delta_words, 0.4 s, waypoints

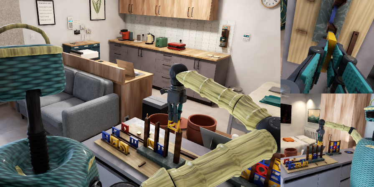R 187 531 1070, 0 100 -1, 68 1 73, 11. Base. Camera 821, 1 36 93, 100 -4 0

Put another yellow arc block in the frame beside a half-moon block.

R down 10 tipaway 0 close 11 B500500500
